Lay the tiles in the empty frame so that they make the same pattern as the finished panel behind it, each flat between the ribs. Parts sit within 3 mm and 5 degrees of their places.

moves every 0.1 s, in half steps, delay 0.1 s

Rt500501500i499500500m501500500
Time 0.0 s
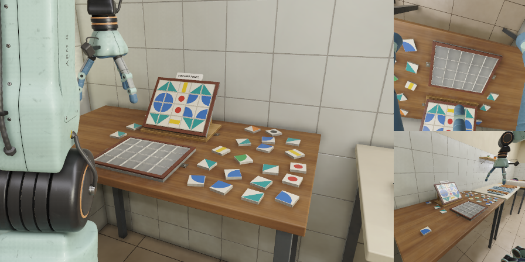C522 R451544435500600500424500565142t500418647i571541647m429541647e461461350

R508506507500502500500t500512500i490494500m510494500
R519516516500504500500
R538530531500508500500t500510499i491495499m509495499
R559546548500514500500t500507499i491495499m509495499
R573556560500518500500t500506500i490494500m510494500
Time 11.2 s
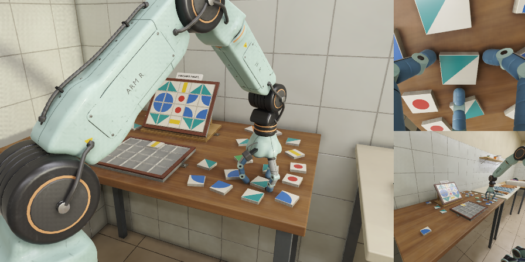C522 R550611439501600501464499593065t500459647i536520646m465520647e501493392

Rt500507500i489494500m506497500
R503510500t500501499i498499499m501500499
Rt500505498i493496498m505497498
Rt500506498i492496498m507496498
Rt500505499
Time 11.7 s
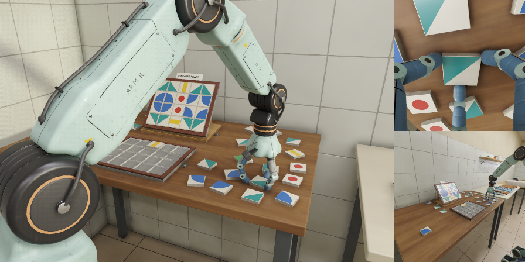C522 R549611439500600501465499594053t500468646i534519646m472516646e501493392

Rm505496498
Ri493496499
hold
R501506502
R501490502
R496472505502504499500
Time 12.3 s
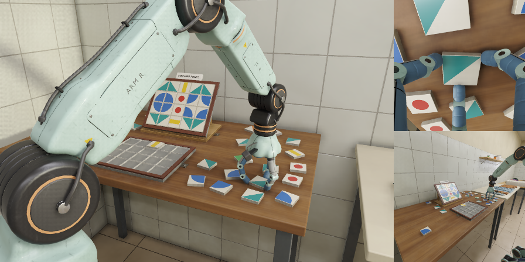C522 R549611439500600501465499594051t500468646i533519646m473515646e501493392

R471454524500518500500
R442452546500534500500
R422468566500546500500
R412488576501554502500
R409498578500556503500i494495499m505498499
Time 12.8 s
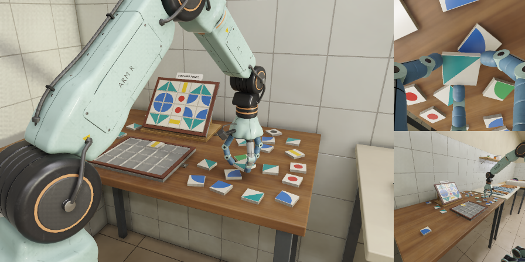C522 R536602451501600501492499600051t500468646i533519646m473515646e493488393

R408500577500556503500
R406500578501558502500
R408500577501556502500
R409500578501558502500
R408500577501558502500
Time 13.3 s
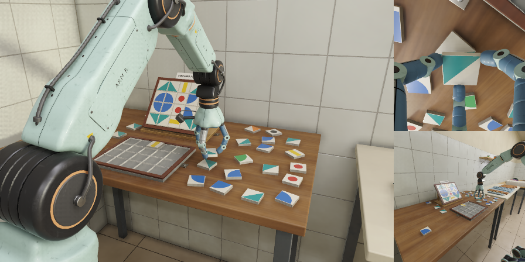C522 R510602472501600500544499590051t500468646i533519647m473515646e483491403

R409500576501556502500
R419500568501550502500
R440502550501538502500
R464502529500522500500
R484500515500510500500
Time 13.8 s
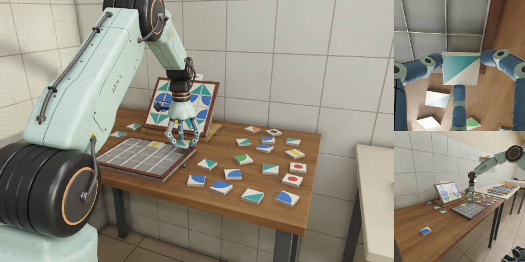C522 R490602489501600500578500562051t500468646i533519647m473515646e474498413

R495500506501504502500
R498500501
hold
hold
R500514500500496500500
R501526502500492500500
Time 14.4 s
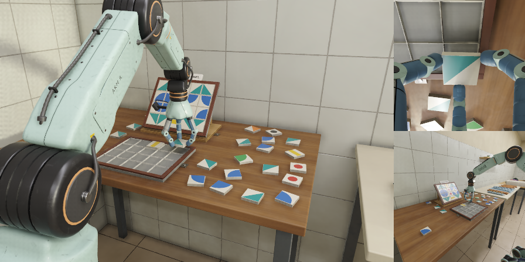C522 R488602491500600500580500560051t500468646i533519647m473515646e473499415

R501526502
R500516500
R500508500
R500502500
hold
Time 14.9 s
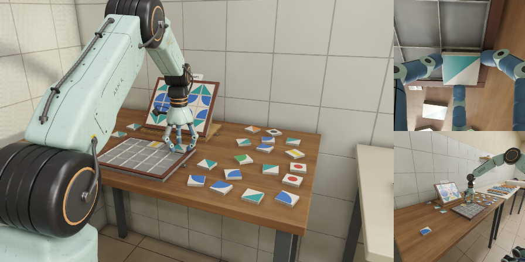C522 R488607491500600500578500562051t500468646i533519647m473515646e473502416

hold
Rt500503499i497497499m502499499
Rt500499500i499500500m501500500
Rt500498500i502501500m498501500
Rt500496500i504502500m496502500
Rt500492500i506504500m492505500
Ri503502500
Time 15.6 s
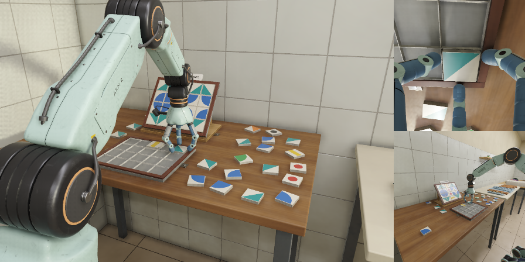C522 R488607491500600500578500562058t500465647i536520647m471517646e473502416

Ri499500500
hold
hold
hold
R505484494500496500500
R515470484500492500500
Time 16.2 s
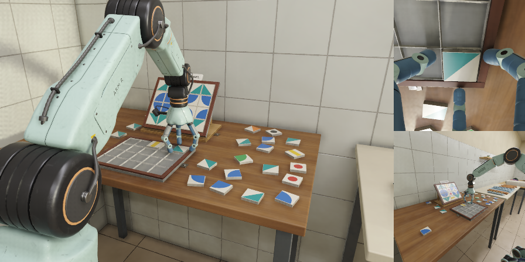C522 R489607491500600500578500563067t500459647i536521647m465520646e473502416

R543472458500480500500
R573482430500464500500
R591492414498456501500
R593498410497454500500
R594500409499454498500
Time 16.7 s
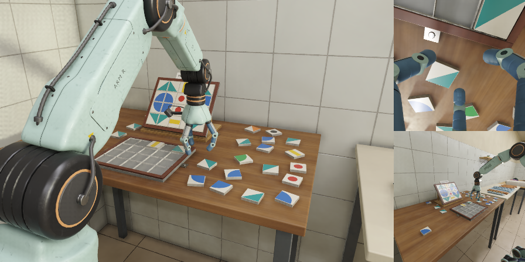C522 R505602475500600500557500582067t500459647i536521647m465521646e479493407

R594500409500454500500
R594500409499454498500
R596500408499452498500
R594500409499452498500
R594500409499452498500
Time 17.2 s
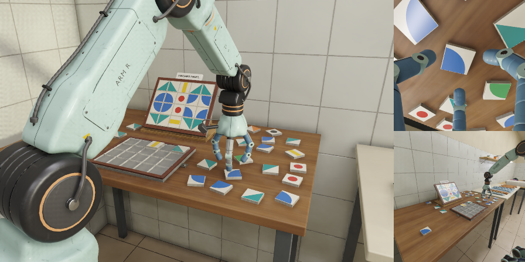C522 R531602450500600501516499599067t500459647i536521647m465521646e489487394

R591500412497454500500
R591502412497454500500
R590506413499454498500
R583512420499458498500
R560518443499470498500
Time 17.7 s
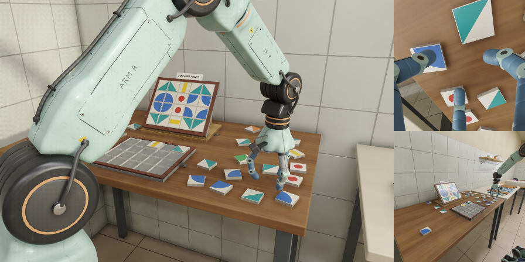C522 R556603425500600500474500596067t500459647i536521647m465521646e499487385

R534520469499484498500
R513514490499494498500
hold
R500500500500500500500
hold
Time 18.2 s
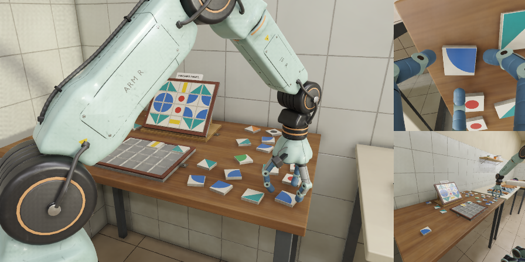C522 R563606419500600500463500593067t500459647i536521647m465521646e505489382

hold
R498518501502500499500
R498536501503500498500
R500534500
R501520502
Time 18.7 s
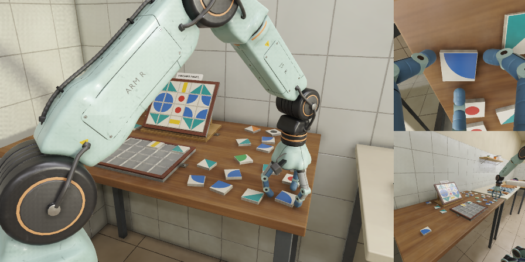C522 R563611419501600501463499593067t500459647i536521647m465521646e506491383

R501508502
hold
R502508499
Ri499500500
Rt500506500i495498500m505497500
Rt500512500i490495500m510494500
Rm510494500
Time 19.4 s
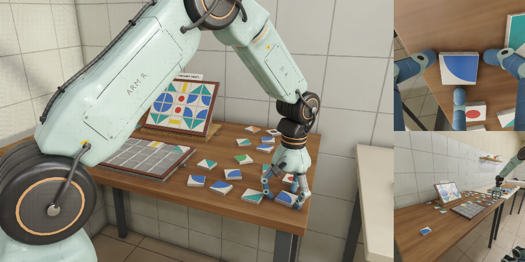C522 R563611419500600501463499593066t500459646i537521646m466520646e507492384

Rt500511500i490494500m505497500
Rt500501500i500499500m500499500
Rt500504499i496497499m504497499
R500510503t500505498i494496498m507496498
Rt500507498i493496498
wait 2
R500490503
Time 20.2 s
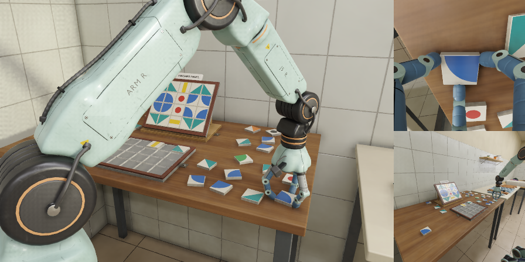C522 R563611419501600501463500593051t500466647i531518646m474515646e507492384

R494470505
R464454519502498499500
R430450537500494500500i494495499
R407468552500492500500
R394486562500492500500
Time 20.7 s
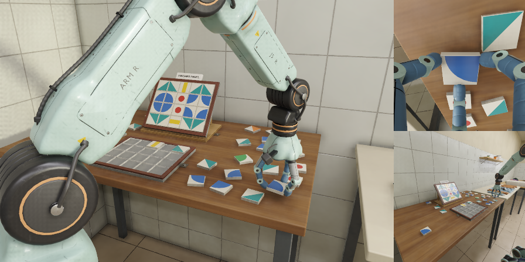C522 R555603423501600501461499592050t500467647i531518646m474515646e500486383

R391498562500492503500
R390500563500492503500
R390500563498490501500
R390500563500490500500
R391500562501492502500
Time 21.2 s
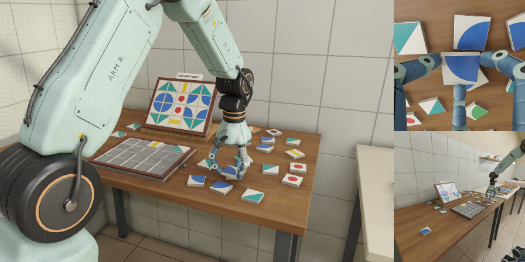C522 R526602441501600500454500589050t500467647i531518646m474515646e486481388

R391500562500492503500
R393500560500492503500
R390500563501492502500
R390500563501490502500
R390500563500490503500
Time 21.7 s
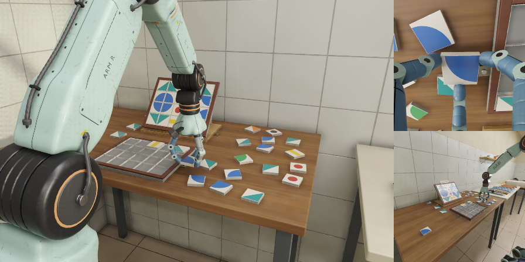C522 R496602457501600500447500585050t500467647i531518646m474516646e475481395

R396500558500492503500
R402500556501492502500
R432502539
R460502523501498502500
R481502512
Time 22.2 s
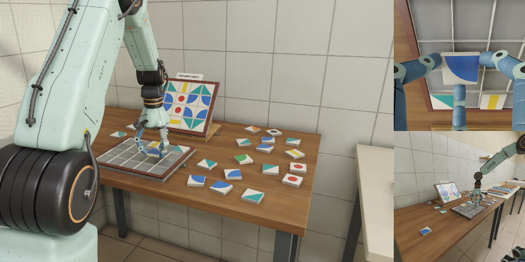C522 R469602472501600500441500581050t500467647i531518646m474516646e465485404

R492500503500498500500
R498500501
hold
hold
hold
R499508496501502502500
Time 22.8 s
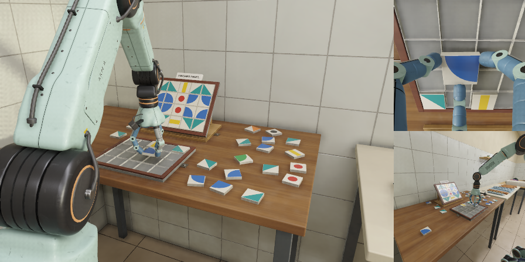C522 R467602474500600500440500580050t500467647i531518646m474516646e464486405

R500516493
R501522494500502500500
R499524496
R499520498
R500510500
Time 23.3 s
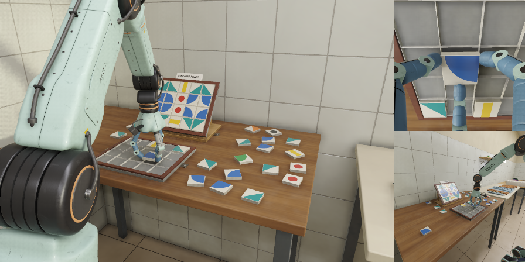C522 R466607473500600500441500581050t500467647i531518646m474516646e464487406

R502504499
hold
R500500500
Rt500505499i492495498
hold
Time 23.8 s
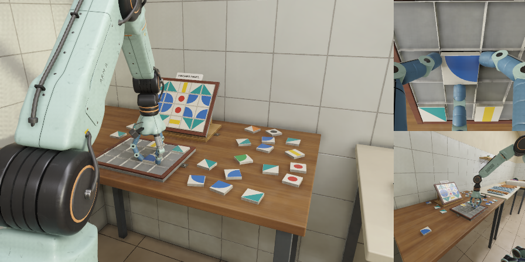C522 R467608473500600500441500581050t500467647i531518646m474516646e464488407

R500500503
hold
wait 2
Rt500503499i496498499m503499499
Rt500501500i500500501m501500500
Rt500498500i502501500m498501500
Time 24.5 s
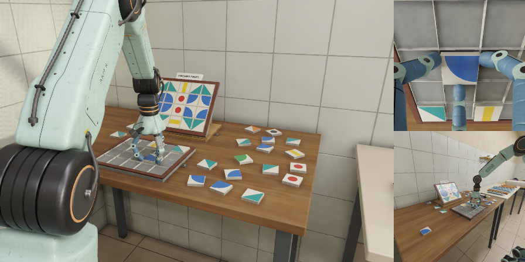C522 R466608473500600500441500581051t500466647i531518647m473515647e464488407

Rt500496500i503502500m496502500
Rt500492500i506503499m491505500
Rt500494500i504502500
Ri501500500m495503500
hold
